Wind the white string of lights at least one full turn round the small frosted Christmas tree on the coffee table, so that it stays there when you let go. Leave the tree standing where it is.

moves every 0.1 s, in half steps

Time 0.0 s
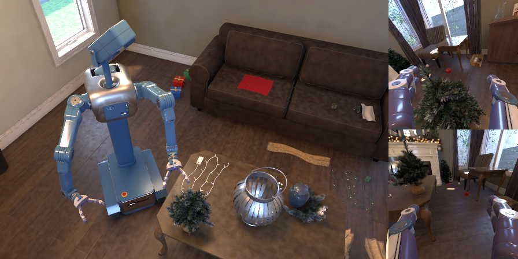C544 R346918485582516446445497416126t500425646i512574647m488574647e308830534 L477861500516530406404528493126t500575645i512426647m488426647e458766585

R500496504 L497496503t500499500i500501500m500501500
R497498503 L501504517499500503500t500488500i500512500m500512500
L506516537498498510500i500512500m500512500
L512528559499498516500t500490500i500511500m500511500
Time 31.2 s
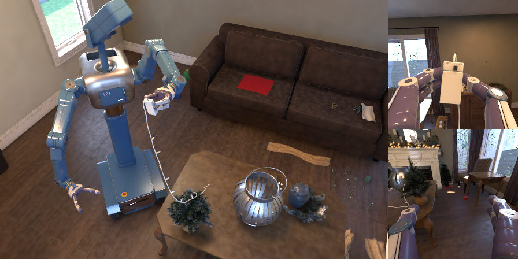C544 R345888485583516446445497416126t500425646i512574647m488574647e308800534 L458697480460483410408510539031t500523645i512475646m488473646e445698613

L538556430513468500500
L549552440512466503500
L559552451512466503500
L570552461512468503500
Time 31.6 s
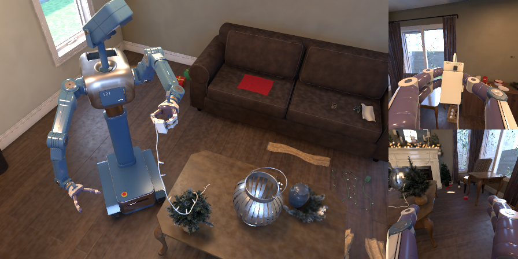C544 R345888485583516446445497416126t500425646i512574647m488574647e308800534 L470710465482492402402506518031t500523645i512475646m488473646e445704603

L577554471510468502500
L584554485510470502500
L580548501510474502500
L549528510505484502500
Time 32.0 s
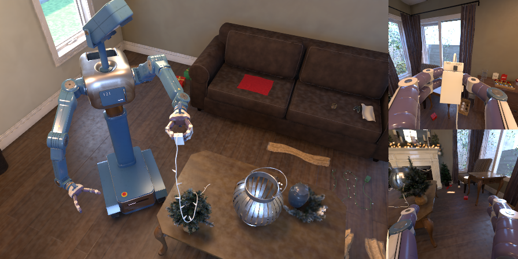C544 R346888485583516446446497416126t500425646i512574647m488574647e308800534 L488720460501500400400503499031t500523645i512475646m488473646e449711597

L514510516
L496502515
L492500515500498500500
hold
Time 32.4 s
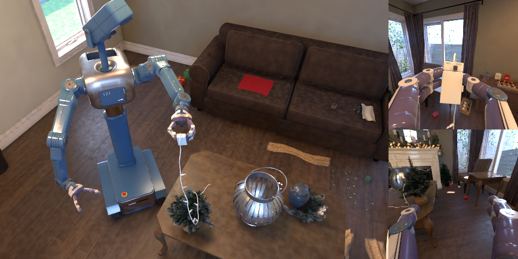C544 R345888485583516446446497416126t500425646i512574647m488574647e308800534 L489721460503500400400503497031t500523645i512475646m488473646e450712597

hold
hold
L492502512
hold
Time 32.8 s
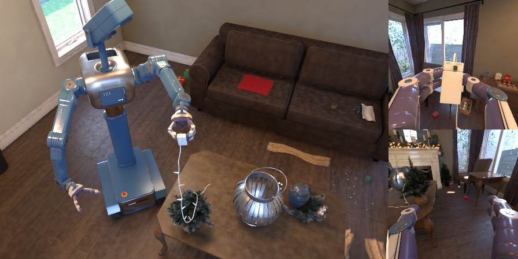C544 R346888485583516446446497416126t500425646i512574647m488574647e308800534 L489721460503500400400503497031t500523645i512475646m488473646e450712597

hold
hold
hold
hold
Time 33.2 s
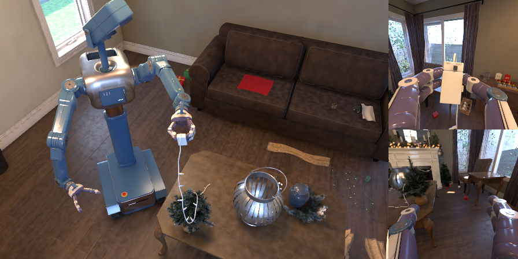C544 R346888485583516446446497416126t500425646i512574647m488574647e308800534 L489721460503500400400503497031t500523645i512475646m488473646e450712597

hold
hold
hold
hold
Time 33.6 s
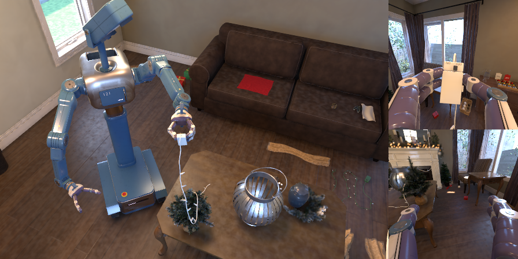C544 R346888485583516446446497416126t500425646i512574647m488574647e308800534 L489721460503500400400503497031t500523645i512475646m488473646e450712597

hold
hold
hold
hold
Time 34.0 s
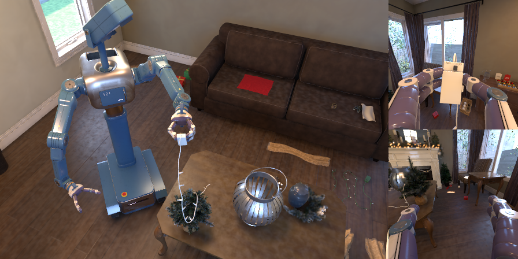C544 R346888485583516446446497416126t500425646i512574647m488574647e308800534 L489721460503500400400503497031t500523645i512475646m488473646e450712597

hold
hold
hold
hold
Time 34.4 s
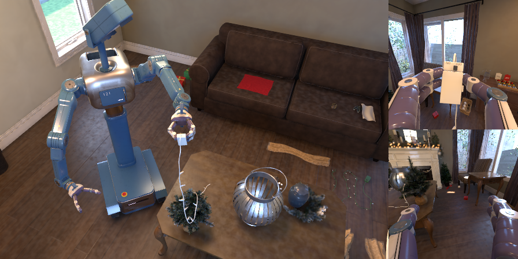C544 R346888485583516446446497416126t500425646i512574647m488574647e308800534 L489721460503500400400503497031t500523645i512475646m488473646e450712597

hold
hold
hold
hold
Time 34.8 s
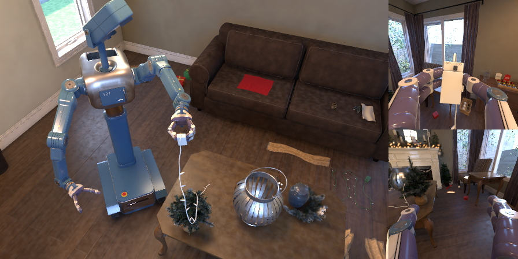C544 R346888485583516446446497416126t500425646i512574647m488574647e308800534 L489721460503500400400503497031t500523645i512475646m488473646e450712597

hold
hold
hold
hold
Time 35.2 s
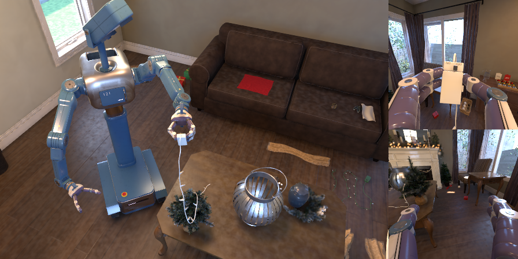C544 R346888485583516446446497416126t500425646i512574647m488574647e308800534 L489721460503500400400503497031t500523645i512475646m488473646e450712597

hold
L479506530501504497500
L464510550505510496500
L452514568506514493500
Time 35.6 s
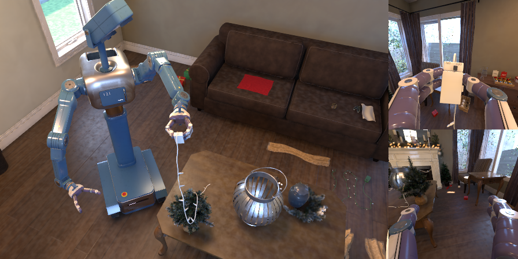C544 R346888485583516446446497416126t500425646i512574647m488574647e308800534 L484722465498502400400505502031t500523645i512475646m488473646e449708601

L448518579506516493500
L449528585507518492500
L454536585507518492500
L462544588505518496500
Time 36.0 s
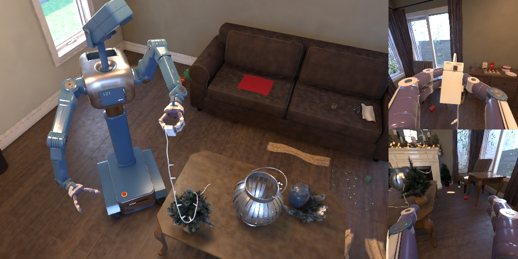C544 R345888485583516446446497416126t500425646i512574647m488574647e308800534 L474729483487507401402510514031t500523645i512475646m488473646e448698615

L470550591501518497500
L480556591498514501500
L489564591495512503500
L498568587492510506500
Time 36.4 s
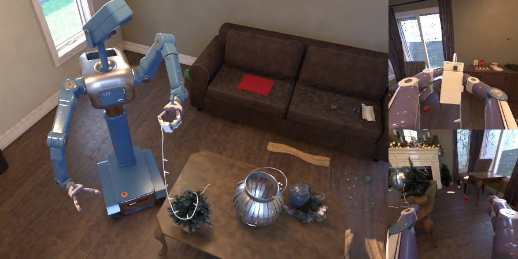C544 R345888485583516446446497416126t500425646i512574647m488574647e308800534 L469742502477504403403510523031t500523645i512475646m488473646e458697629

L503570582489506510500
L509574582486500513500
L516578581485496516500
L522580580486490517500
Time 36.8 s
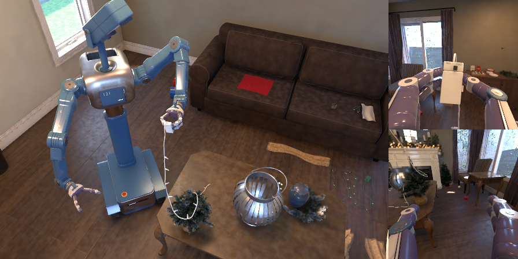C544 R345888485583516446446497416126t500425646i512574647m488574647e308800534 L471759518478491403403502522031t500523645i512475646m488473646e477709641

L525582579486484517500
L530580574491476518500
L531582572495472518500
L533580566500470513500
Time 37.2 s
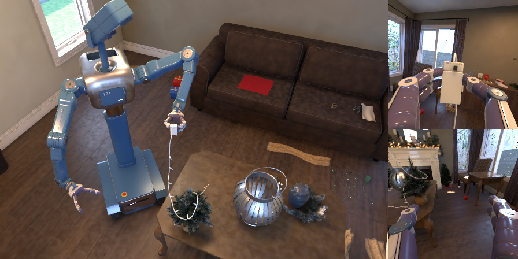C544 R346888485583516446446497416126t500425646i512574647m488574647e308800534 L476776531496482402401491506031t500523645i512475646m488473646e493731651

L534572559503470512500
L524542542503480507500
hold
L507498515
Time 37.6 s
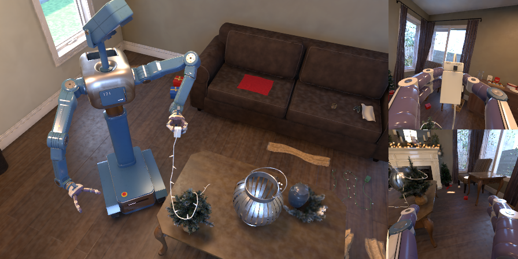C544 R346888485583516446446497416126t500425646i512574647m488574647e308800534 L479784535508483402401487495031t500523645i512475646m488473646e496740653

hold
hold
hold
hold
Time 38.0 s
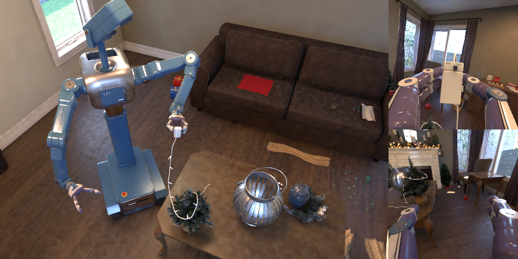C544 R346888485583516446446497416126t500425646i512574647m488574647e308800534 L479784535507483402401487495031t500523645i512475646m488473646e496740653

hold
hold
hold
hold
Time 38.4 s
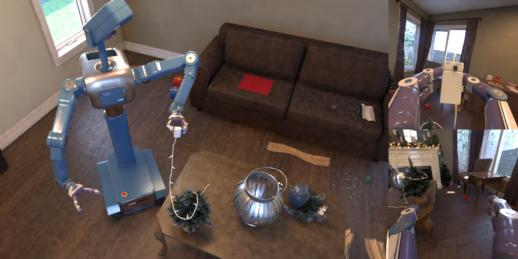C544 R346888485583516446446497416126t500425646i512574647m488574647e308800534 L479784535507483402401487495031t500523645i512475646m488473646e496740653

hold
L521524530508486503500
L536550540516474506500
L545560541520470506500
